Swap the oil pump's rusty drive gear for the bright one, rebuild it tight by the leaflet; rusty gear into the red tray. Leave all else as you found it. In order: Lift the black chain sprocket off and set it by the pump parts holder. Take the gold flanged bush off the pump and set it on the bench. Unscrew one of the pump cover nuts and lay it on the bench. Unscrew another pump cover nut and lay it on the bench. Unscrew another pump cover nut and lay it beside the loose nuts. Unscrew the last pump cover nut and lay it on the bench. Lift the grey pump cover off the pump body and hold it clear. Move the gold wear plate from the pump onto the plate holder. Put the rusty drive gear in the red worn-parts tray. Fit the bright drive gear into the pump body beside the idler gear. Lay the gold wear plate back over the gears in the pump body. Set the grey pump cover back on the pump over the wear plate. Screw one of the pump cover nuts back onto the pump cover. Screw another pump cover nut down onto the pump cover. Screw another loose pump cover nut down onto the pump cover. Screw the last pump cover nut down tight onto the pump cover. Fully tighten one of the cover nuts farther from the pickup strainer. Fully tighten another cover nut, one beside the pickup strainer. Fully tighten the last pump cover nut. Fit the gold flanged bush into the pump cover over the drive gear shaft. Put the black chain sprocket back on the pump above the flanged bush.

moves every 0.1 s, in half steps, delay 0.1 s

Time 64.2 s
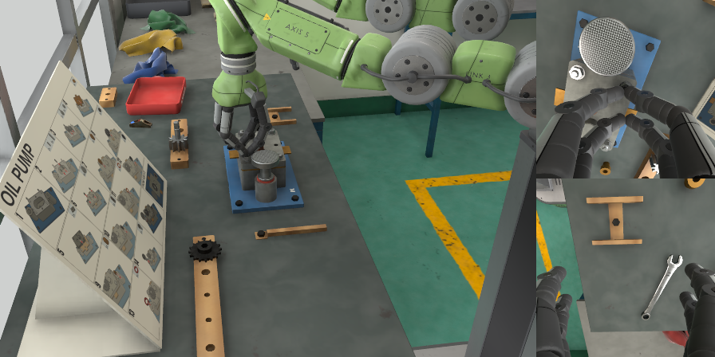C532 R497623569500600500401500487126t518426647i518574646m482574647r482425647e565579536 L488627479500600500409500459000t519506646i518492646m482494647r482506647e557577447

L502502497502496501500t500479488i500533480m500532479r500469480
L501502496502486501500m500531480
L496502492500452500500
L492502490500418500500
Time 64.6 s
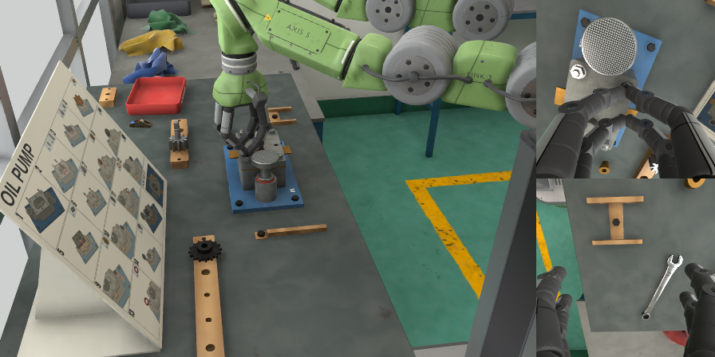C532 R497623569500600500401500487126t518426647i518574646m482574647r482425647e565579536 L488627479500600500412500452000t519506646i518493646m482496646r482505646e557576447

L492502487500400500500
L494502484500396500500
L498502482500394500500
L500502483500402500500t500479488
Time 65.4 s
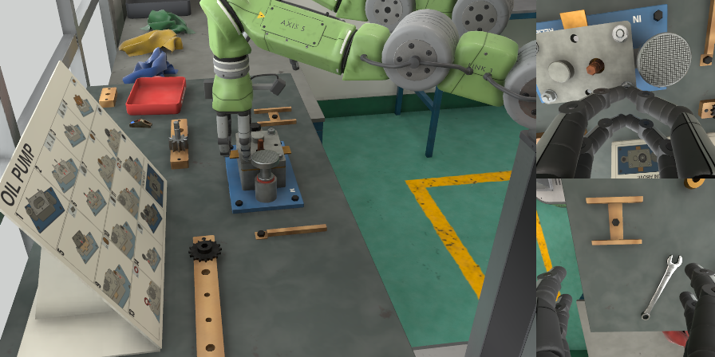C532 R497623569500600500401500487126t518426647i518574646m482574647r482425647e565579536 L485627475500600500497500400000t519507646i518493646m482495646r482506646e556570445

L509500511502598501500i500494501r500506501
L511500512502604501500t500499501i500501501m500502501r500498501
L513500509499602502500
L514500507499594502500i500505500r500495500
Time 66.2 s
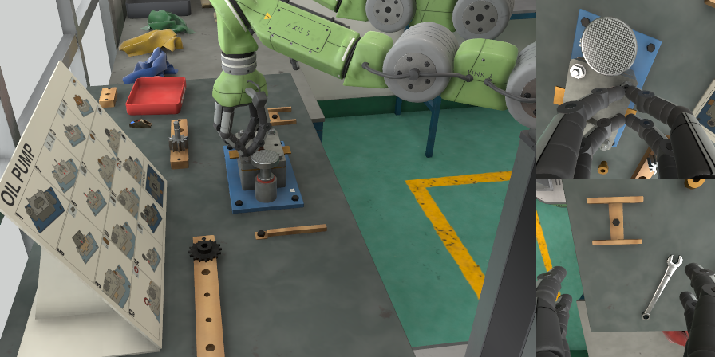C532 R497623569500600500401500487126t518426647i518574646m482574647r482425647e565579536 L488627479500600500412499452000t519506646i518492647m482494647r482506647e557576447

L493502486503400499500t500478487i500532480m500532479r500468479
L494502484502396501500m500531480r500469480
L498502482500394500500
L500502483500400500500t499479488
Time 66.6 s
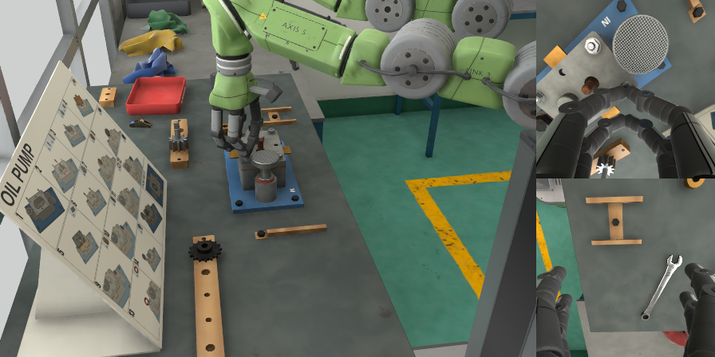C532 R497623569500600500401500487126t518426647i518574646m482574647r482425647e565579536 L486627477500600500464500407000t519506646i518493646m482495646r482505646e556572445

L503502488500438500500t499484492i500524487m500523487r500478487
L505500496500484500500t499496498i500508496m500506496r500494496
L505500503500538500500t500504500i500496500m500494500r500506500
L506500509500580500500t500506500i500494500m500493500r500507500
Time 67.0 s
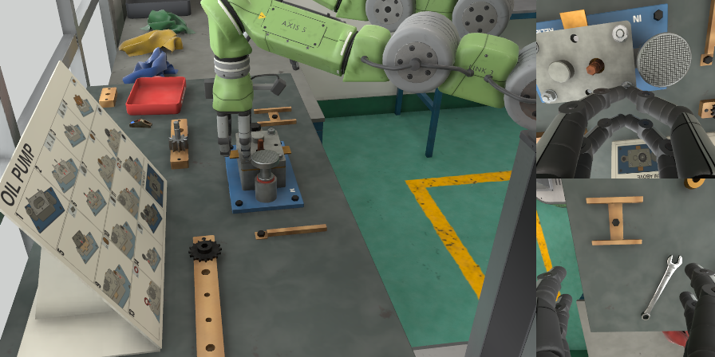C532 R497623569500600500401500487126t518426647i518574646m482574647r482425647e565579536 L485627475500600500494500400000t518507646i518493646m482494646r482506646e557572445

L509500511500598500500t500507501i500493501r500506501
L511500512500602500500t500499501i500501501m500502501r500498501
L512500511500604500500i500504500
L513500506500596500500t499500500r500495500
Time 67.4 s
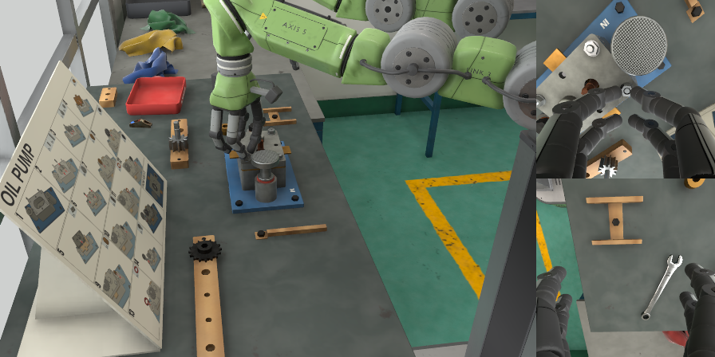C532 R497623569500600500401500487126t518426647i518574646m482574647r482425647e565579536 L487628478500600500437500422008t519512647i518488647m482489646r482511647e557574446

L511502502500558500500t500500499i500502500
L504502501502512501500t500492497i500511495m500510495r500490495
L497502493500458500500t500490497i500512495m500511495r500489495
L491500489500418500500t500490497i500513494m500512494r500488494
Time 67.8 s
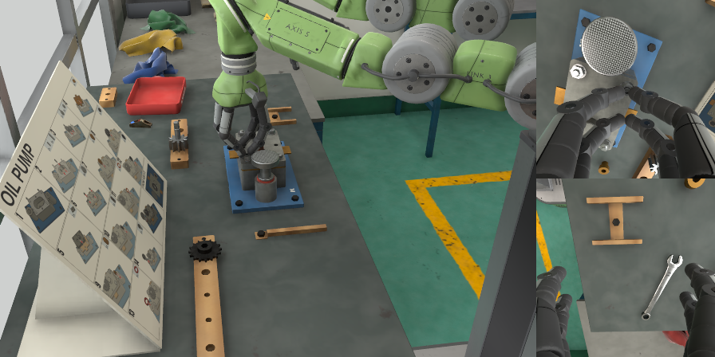C532 R497623569500600500401500487126t518426647i518574646m482574647r482425647e565579536 L488627479500600500410500456001t518509646i518492646m482493647r482506647e557576447

Re497498501 L491502484500398500500t500492496i500513494m500512494r500488494e493490496
L494502484500394500500t500491495i500514493m500514493r500487493
L498502482500394500500i500515493m500515493r500486493
L501502481500402500500t500490495i500516492r500485492
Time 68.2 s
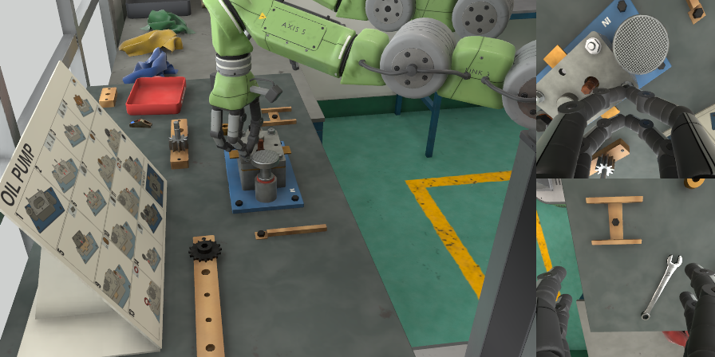C532 R497623569500600500401500487126t518426647i518574646m482574647r482425647e565579536 L486627477500600500464500407000t518507646i518493646m482494646r482505646e556572446

L503500488500440500500t500493497i500511495m500510495r500490495
L503500495500486500500t500500499i500502499m500501499r500499499
L505500503500540500500t500505501i500496501m500494501r500506501
L508500510500580500500i500494501r500506501
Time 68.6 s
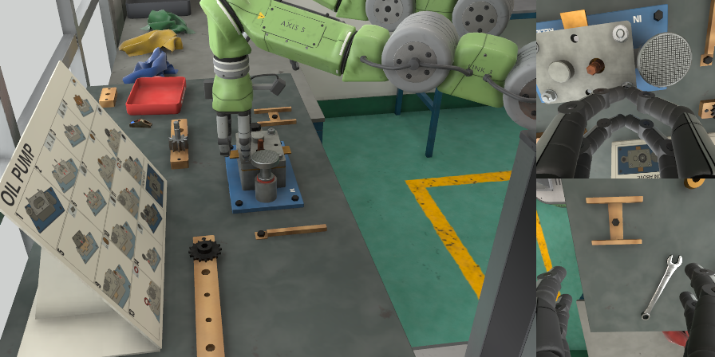C532 R497623569500600500401500487126t518426647i518574646m482574647r482425647e565579536 L485627475500600500494500400000t518507645i518493646m482493646r482506646e556572445

L509500511499598502500i500494501
L509500511499602502500t500499500i500501500m500503500r500498500
L512500511500602500500t500496500i500505500m500505500r500495500
L513500509500596500500
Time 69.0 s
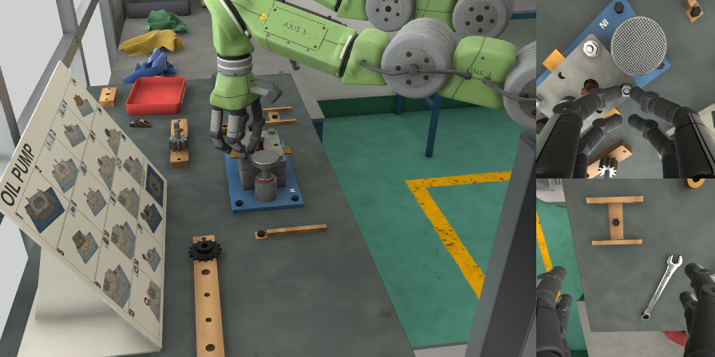C532 R497623569500600500401500487126t518426647i518574646m482574647r482425647e565579536 L487628477500600499437500422007t518511646i518488647m482489647r482511647e557574446

L511500502500560500500t500496500i500500499m500505500r500495500
L506502499500522500500t500499500i500502499m500502499r500499499
Lt500492497i500514494m500514494r500487494
Lt500485492i500526487m500525485r500475486
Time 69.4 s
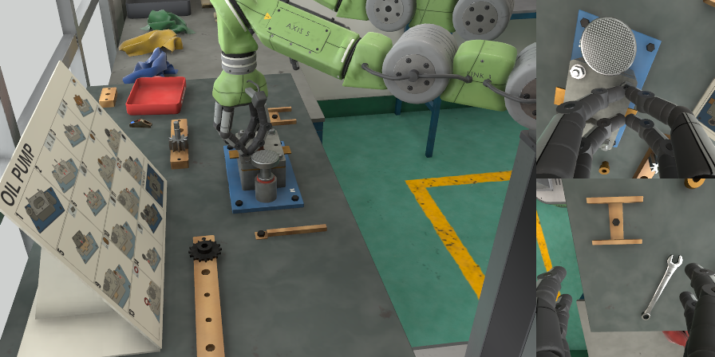C532 R497623569500600500401500487126t518426647i518574646m482574647r482425647e565579536 L488627479500600499409500458000t518506646i518491646m482493647r482507647e557576447

L504502498t500480488i500533480m500532479r500468480
L502502497503498499500
L501502496503488499500
L497502493500454500500r500470481
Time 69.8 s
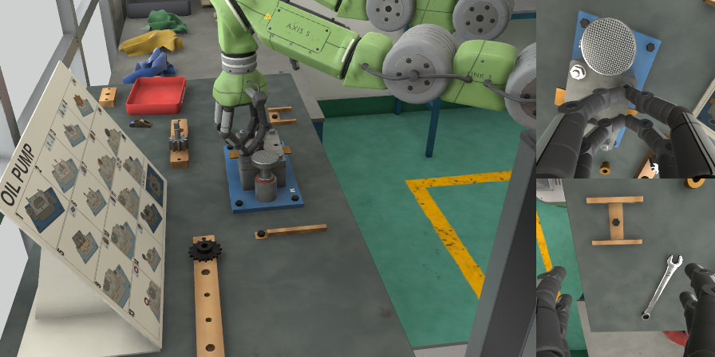C532 R497623569500600500401500487126t518426647i518574646m482574647r482425647e565579536 L488627479500600500409500458000t518506646i518493646m482495646r482505646e557576447

L492502490500418500500
Re497498501 L492502487500398500500e493490496
L494502484500394500500
L497502483500394500500
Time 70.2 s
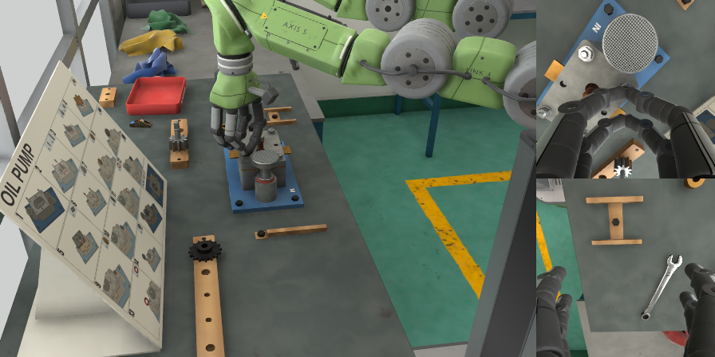C532 R497623569500600500401500487126t518426647i518574646m482574647r482425647e565579536 L486627478500600500439500420000t518506646i518493646m482495646r482505646e557574446

L500502483500402500500i500531481m500530481r500471481
L503502488500440500500t501485492i500523487m500522487r500478487
L503502495500486500500t501497497i500508495m500506495r500494496
L505500503500538500500t501505500i500497500m500494500r500506500
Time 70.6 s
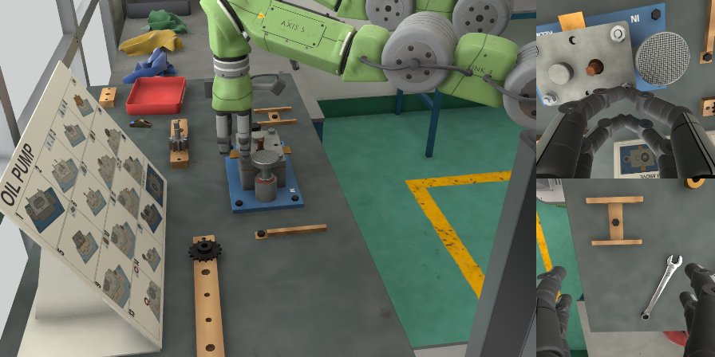C532 R497623569500600500401500487126t518426647i518574646m482574647r482425647e565579536 L485627475500600500497500400000t518506646i518493646m482495646r482505646e556571445

L508500510500578500500t500506501i500495501m500493501r500507501
L509500511500598500500i500494501
L511498512500602500500t500500501i500500501m500502501r500499501
L512500511502602501500t500496500i500505500m500505500r500496500
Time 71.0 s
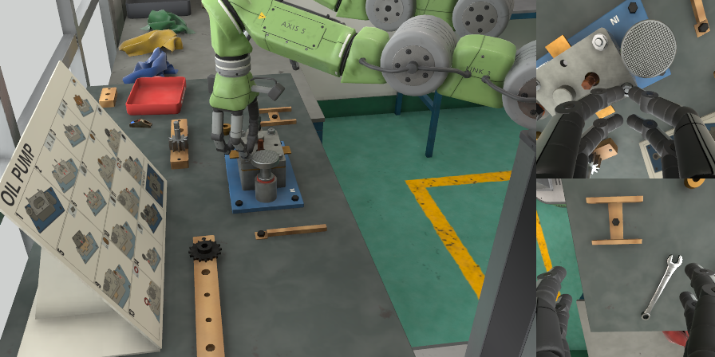C532 R497623569500600500401500487126t518426647i518574646m482574647r482425647e565579536 L486627477501600500444500417007t518511647i518489647m482489647r482511647e556574446

L513502506502596501500t500495500i500505500r500495500
L511502502500558500500t500495500i500501500m500505500r500495500
L506502499500512500500t500497499i500507498m500506498r500495498
L497504493500458500500t500489495i500519491m500519491r500482491
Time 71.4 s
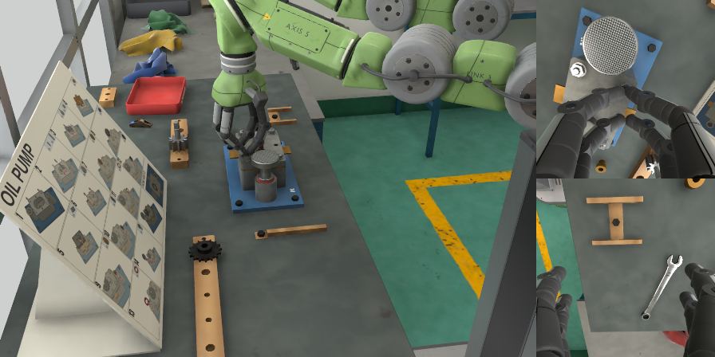C532 R497623569500600500401500487126t518426647i518574646m482574647r482425647e565579536 L488627479500600500410500457000t518506647i518491647m482493647r482507647e557576447

L492504490500418500500t500481489i500530483m500529482r500472483
L493504486500398500500t500478487i500533479m500532479r500469480
L494504484500394500500e496488495
L498504482500394500500i500532480e497490493
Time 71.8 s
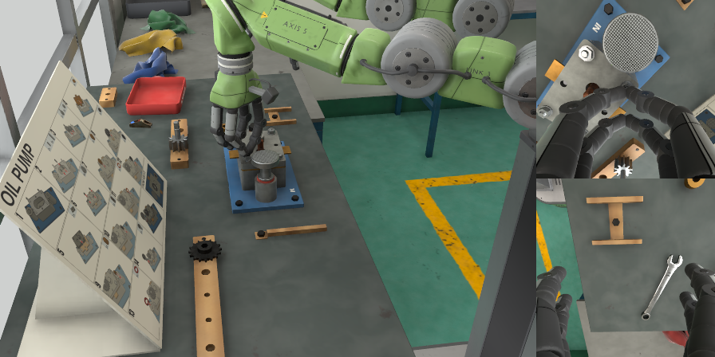C532 R497623569500600500401500487126t518426647i518574646m482574647r482425647e565579536 L486627478500600500439500421000t519507646i518493647m482496646r482505646e557574446

Re496506502 L501502481500402500500i500531480m500530480e500488493
L503502488500438500500t500484491i500524486m500522486r500478487e499492494
L505502496500484500500t500496497i500508495m500506496r500494496
L507502504500538500500t500504500i500496500m500494500r500505500
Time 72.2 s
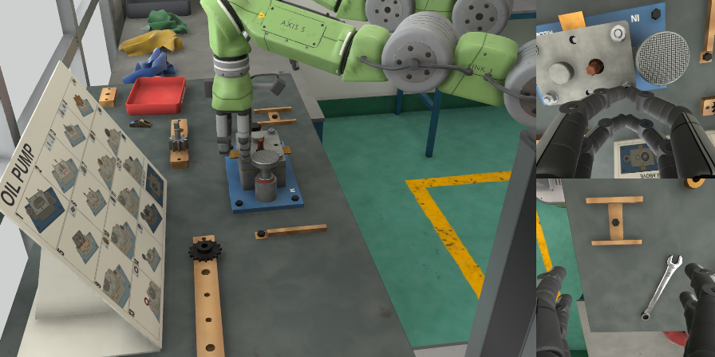C532 R497623569500600500401500487126t518426647i518574646m482574647r482425647e565579536 L485627475500600500498500400000t519506646i518493647m482496646r482505646e557571445

L508500510500580500500t500506500i500494500m500493500r500506500
L509500511500598500500t500506501i500494501
L510500510500602500500t500500501i500501501m500502501r500498501
L512500511500602500500t500496501i500504501
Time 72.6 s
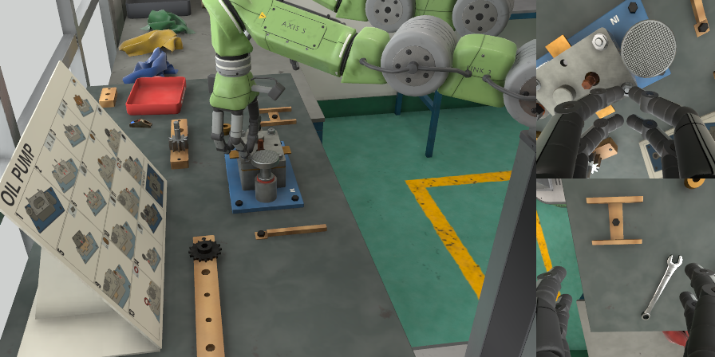C532 R497623569500600500401500487126t518426647i518574646m482574647r482425647e565579536 L486627477500600500453500412006t519511646i518489646m482490646r482510646e557573446

L513500509500596500500t500495500i500505500
L509500504500560500500t500494500i500501499m500505500r500495500
L504502498502512501500t500494498i500510496m500508497r500492497
L497504493502452501500t500493497i500513495m500512495r500488495
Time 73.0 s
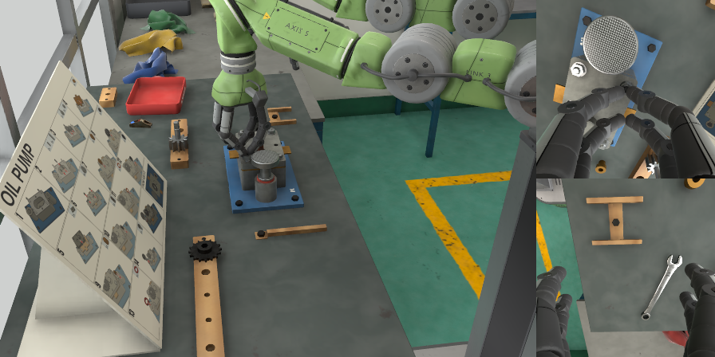C532 R497623569500600500401500487126t518426647i518574646m482574647r482425647e565579536 L488627479500600500410500457000t519506647i518491647m482493647r482507647e557576447

L493504488500414500500t500493496i500515494m500513493r500487493
L495504489500432500500t500491495i500515493m500514493r500486493
L500504493500472500500t500490495i500516493m500515493r500485493
Lt500489495i500517492m500516492r500484492
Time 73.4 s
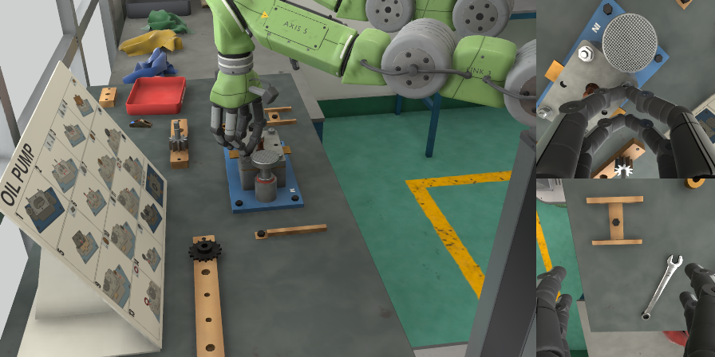C532 R497623569500600500401500487126t518426647i518574646m482574647r482425647e565579536 L486627478500600500435500424000t519506646i518493647m482495647r482506646e557574446

Lt500488494i500518491m500517491r500483491
L502498497500500500500t500487494i500519491m500519491r500482491
Li500521490m500520490r500481490
Lt500486493i500522489m500521489r500480489
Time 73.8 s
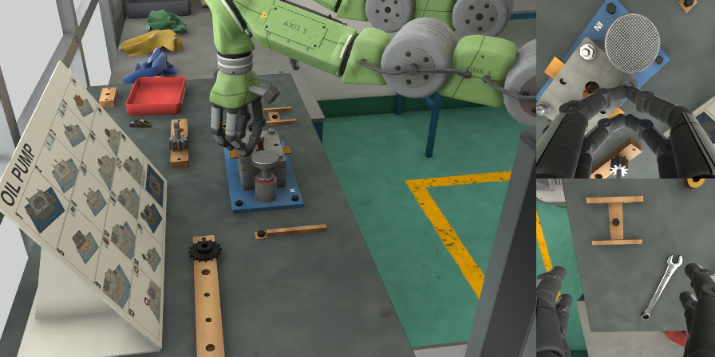C532 R497623569500600500401500487126t518426647i518574646m482574647r482425647e565579536 L486627478500600500435500424000t519506646i518493647m482495647r482505646e557574446

Lt500485492i500523487m500522487r500478488
Lt500484492i500524487m500523487
L502502497t500488494i500519490m500517491r500483491
L502502497500498500500t500499498i500505496m500503497r500497497
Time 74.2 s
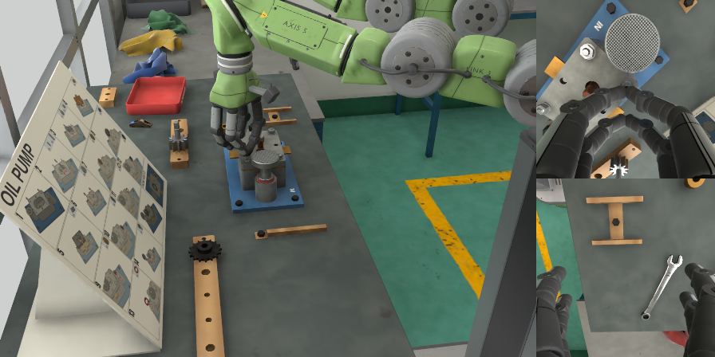C532 R497623569500600500401500487126t518426647i518574646m482574647r482425647e565579536 L486627478500600500435500424000t519506647i518493647m482495646r482505646e557574446

L502504497t500508500i500493499m500490500r500509500
Lt500510500i500490500m500488500r500512500
Lt500510501i500489501
Lt500507501i500493501r500506501
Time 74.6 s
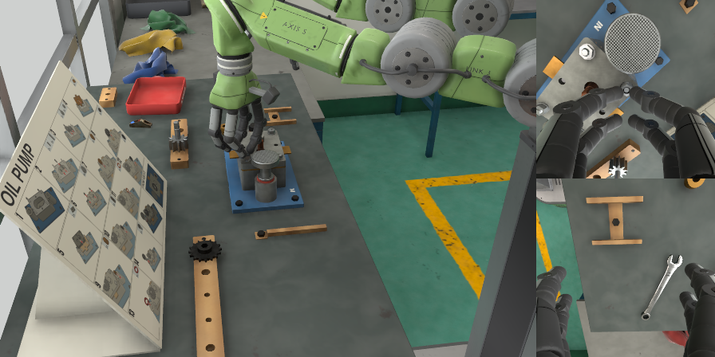C532 R497623569500600500401500487126t518426647i518574646m482574647r482425647e565579536 L486628478500600500436500423013t519515646i518486646m482485646r482515646e557574446

Lt500501500i500498500m500498500
L504496498500498500500
L502496497500484500500i500501500
L499494494500464500500m500501500r500499500
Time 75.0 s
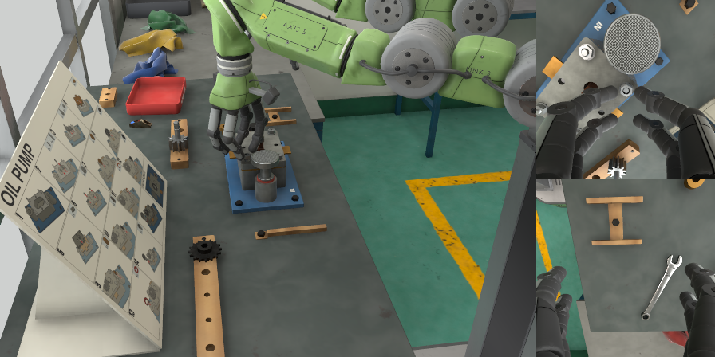C532 R497623569500600500401500487126t518426647i518574646m482574647r482425647e565579536 L486627477500600500437500422017t519517646i518483647m482483646r482517647e557574446

L500492490502446501500
L499492487502432501500
L499492487500428500500
L501492488500432500500
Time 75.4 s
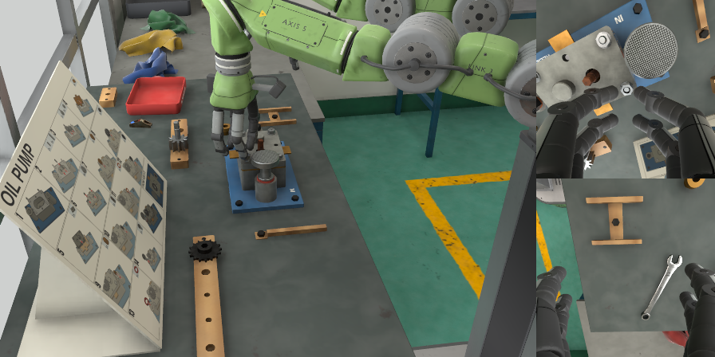C532 R497623569500600500401500487126t518426647i518574646m482574647r482425647e565579536 L485626475500600500481500402016t519516646i518484647m482484646r482516647e557571445

L503494492500456500500e497496498
L503496495500482500500e496504499
hold
L501498498
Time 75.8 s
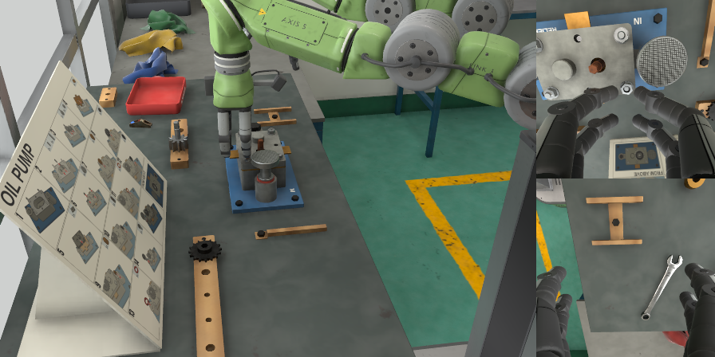C532 R497623569500600500401500487126t518426647i518574646m482574647r482425647e565580536 L485625475500600500501500400016t519516646i518484647m482484646r482516647e557570445

hold
L503500499500508500500
L504500501500520500500
L505500503500540500500
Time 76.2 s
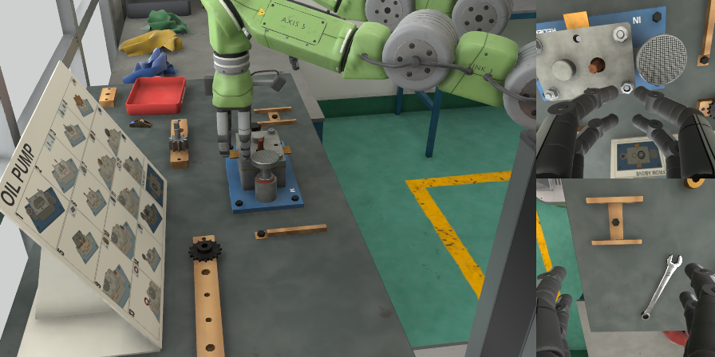C532 R497623569500600500401500487126t518426647i518574646m482574647r482425647e565580536 L485626475500600500495500400016t519516646i518484647m482484646r482516647e557571445

L507500507500558500500
L506502509500568500500
L506508509500568500500
L506510506502552501500
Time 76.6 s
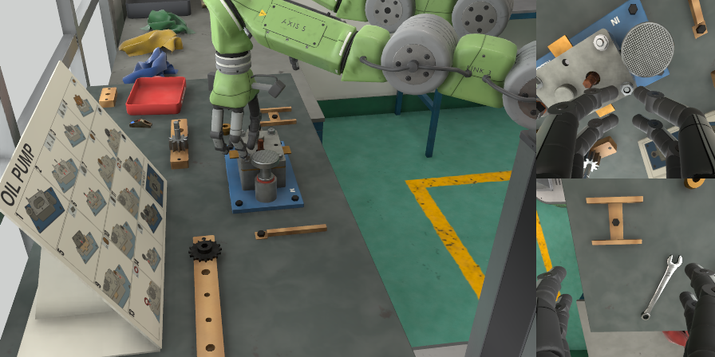C532 R497623569500600500401500487126t518426647i518574646m482574647r482425647e565580536 L486626477500600500456500410016t519516646i518484647m482484646r482516647e556572446

L505510503500534500500t500499500i500502500m500501500r500498500
L503506499500518500500t500495500i500505500m500505500r500495500
Li500505500r500495500
Lt500495500i500505500m500505500r500495500
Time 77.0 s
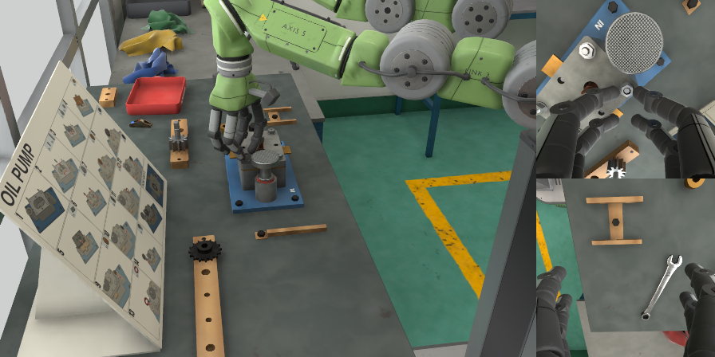C532 R497623569500600500401500487126t518426647i518574646m482574647r482425647e565580536 L486628478500600500437500422010t519513647i518487647m482487647r482513647e556575446

Lt500501500i500501500m500505500r500495500
L504500498t500501500m500505500r500495500
Li500500499m500505500r500494500
Lt500499500i500502499m500503500r500497500
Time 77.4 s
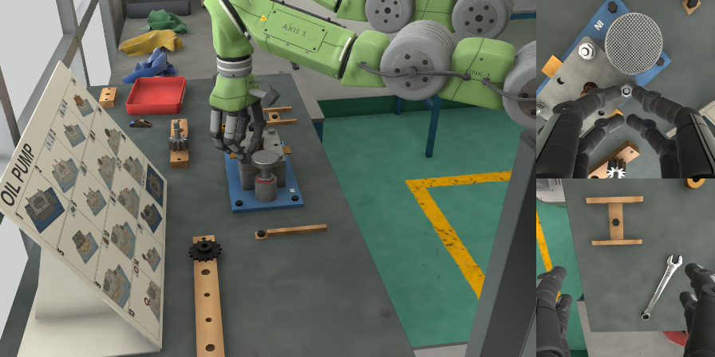C532 R497623569500600500401500487126t518426647i518574646m482574647r482425647e565580536 L486628478500600500437500422011t519514647i518487647m482492647r482508647e557575446

Lt500491497i500513495m500510495r500489495
Lt500482491i500526487m500522486r500477486
Lt500475486i500535479m500532478r500468477
Lt500478488i500531482m500528481r500471480
L502502497500498500500t500484491i500527484m500527483r500472482
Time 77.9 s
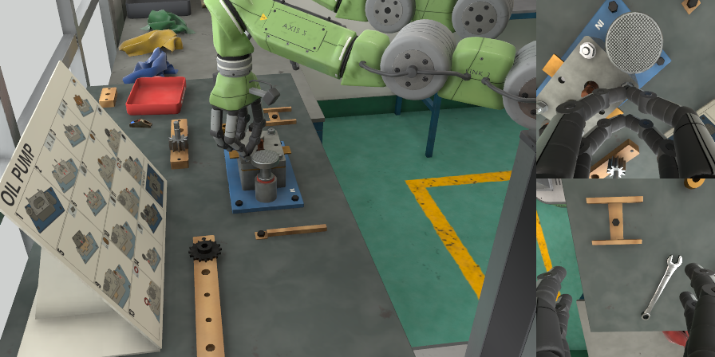C532 R497623569500600500401500487126t518426647i518574646m482574647r482425647e565580536 L486628478500600500437500422000t519507644i518494644m482495645r482505646e557575446

L501502496500496500500t500483491i500528483m500528482r500471481
Lt500482490i500529482m500529481r500470480
L502502497500498500500
L502502497500496500500
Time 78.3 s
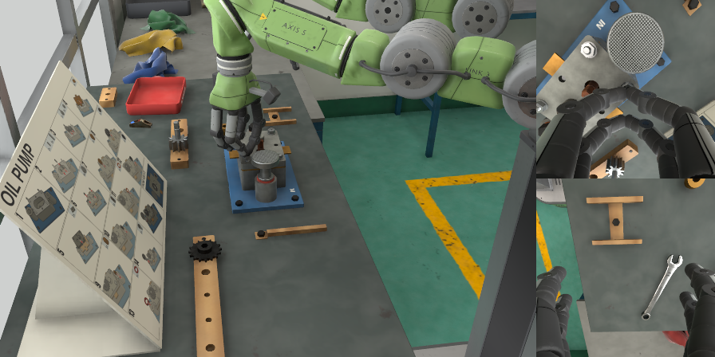C532 R497623569500600500401500487126t518426647i518574646m482574647r482425647e565580536 L486628478500600500439500421000t518507644i518494645m482495645r482505645e556574446

hold
L503502495500498500500
L503502495500498500500
L502502497500496500500
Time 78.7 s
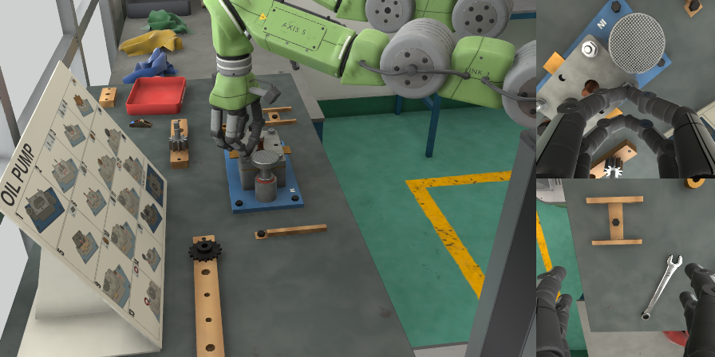C532 R497623569500600500401500487126t518426647i518574646m482574647r482425647e565580536 L486628478500600500440500420000t518507644i518494645m482495645r482505645e556574446

L502500497
hold
L502498497
L502496497
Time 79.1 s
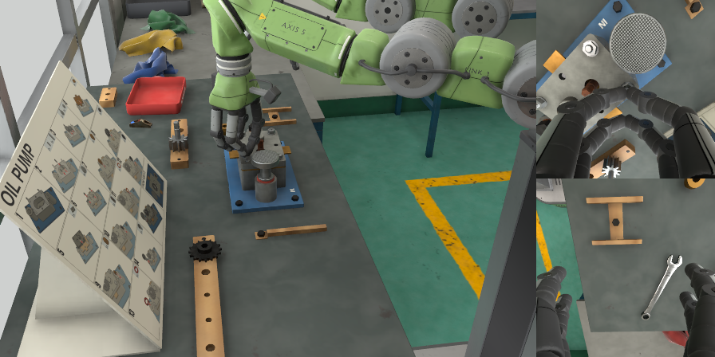C532 R497623569500600500401500487126t518426647i518574646m482574647r482425647e565580536 L486628478501600500442500419000t518508644i518494645m482495645r482505645e556574446

hold
L503496495
L502496497
L502496497
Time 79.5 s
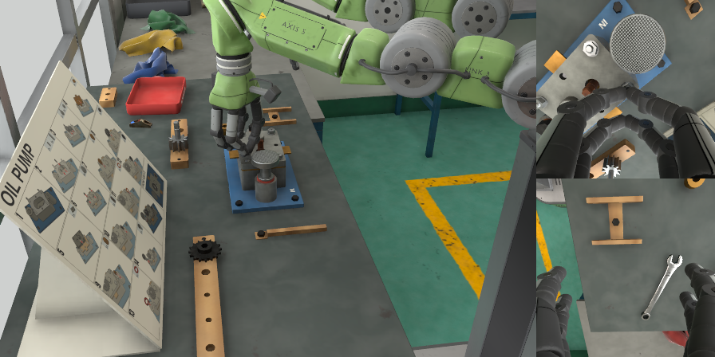C532 R497623569500600500401500487126t518426647i518574646m482574647r482425647e565580536 L486627478501600500442500419000t518507644i518494645m482495645r482505645e556574446

L502496497
L502496497
hold
L502496497
L502494497
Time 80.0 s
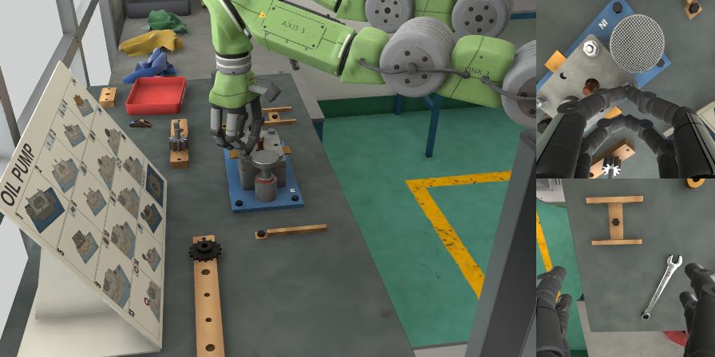C532 R497623569500600500401500487126t518426647i518574646m482574647r482425647e565580536 L486627478501600500442500419000t518507644i518494645m482495645r482505645e556574446

hold
L502494497
L502490497
L502486497
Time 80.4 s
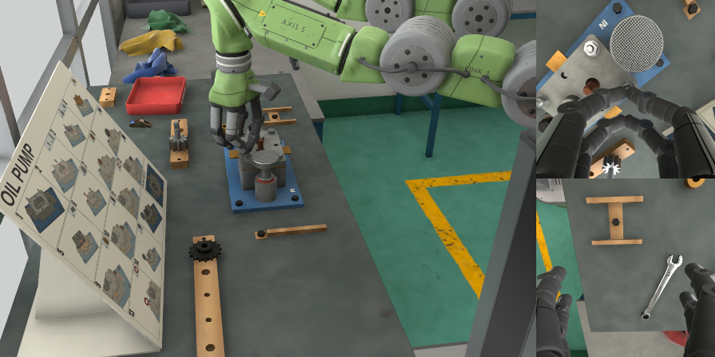C532 R497623569500600500401500487126t518426647i518574646m482574647r482425647e565580536 L486626477500600500442500419000t518508645i518494645m482495645r482505645e556573446

L504482498
L504478501
L504476501
L503482499
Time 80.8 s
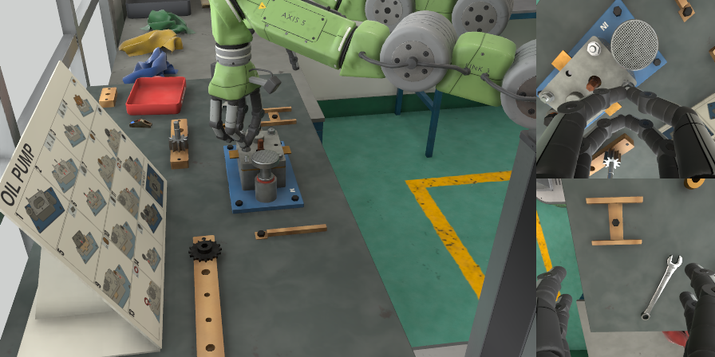C532 R497623569500600500401500487126t518426647i518574646m482574647r482425647e565580536 L486621477500600500442500419000t518508645i518494645m482495645r482505645e556571446

hold
L502498497
hold
hold
L498498492500494500500
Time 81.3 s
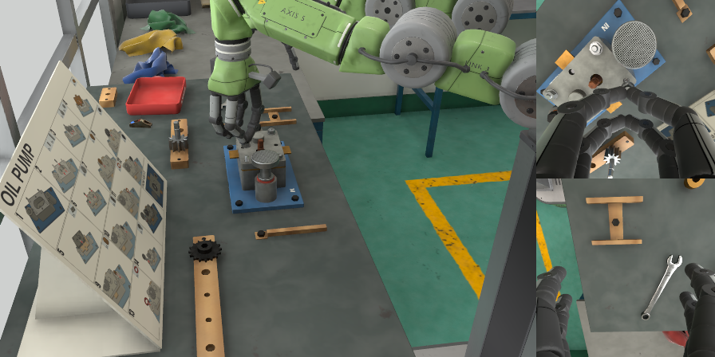C532 R497623569500600500401500487126t518426647i518574646m482574647r482425647e565580536 L486621477501600500442500419000t518508645i518494645m482495645r482505645e556570446

L493500481500488500500
L486500464502476501500
L477500448502462501500
L467502432499450502500
